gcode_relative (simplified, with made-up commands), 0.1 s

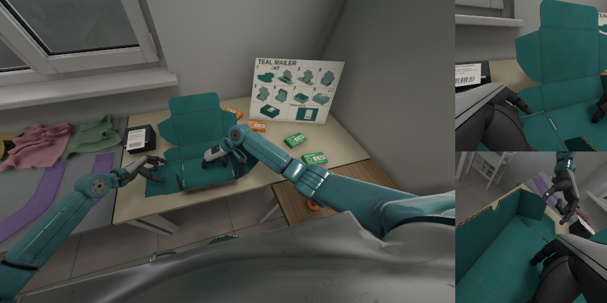R 459 -29 16, 1 1 -100, 14 99 1, 53, tips 16 0 124, 15 92 126, 6 44 72. L 458 178 61, -7 -69 -72, -100 3 8, 49, tips 15 -3 124, 15 -90 126, 7 -44 74. Base. Head -13 56. Camera 121 -16 617, 55 -12 -82, -22 -98 0

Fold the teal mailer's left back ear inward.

T1 G91 G1 X0.0 Y0.0 Z0.0 A0.0 B0.0 C0.0 S50.0
T2 G91 G1 X2.2 Y4.7 Z4.0 A3.2 B2.9 C-0.6 S49.3
